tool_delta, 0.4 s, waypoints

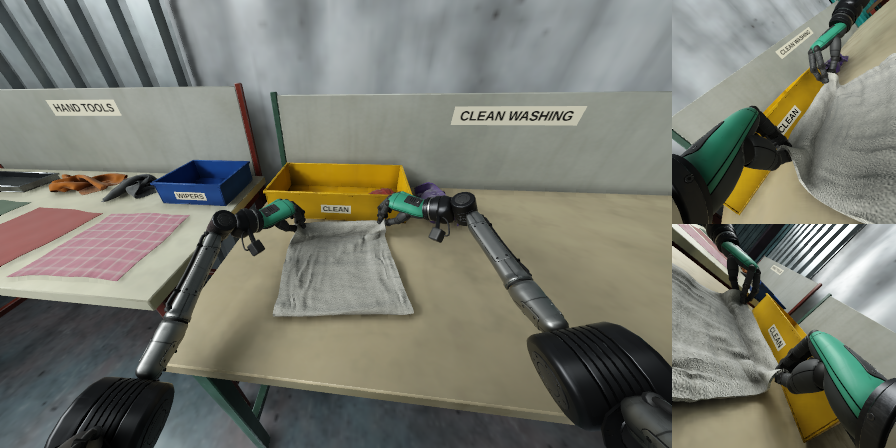R 131 380 551, -39 83 41, -73 -55 42, 0, tips 14 39 125, 19 51 126, 4 51 127, -13 47 122, -28 49 109. L -109 382 534, 38 80 46, -64 59 -49, 0, tips 12 -36 126, 17 -50 125, 4 -50 126, -13 -47 121, -28 -49 109. Base. Head 6 24. Camera 1253, -1 58 82, 100 2 0

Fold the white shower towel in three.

R494496512500500503500t504524490i500486494m501492496r500501500l500500500 L495503509498499497500t505473490i502513495m501506497r500500500l500500500 B500500500
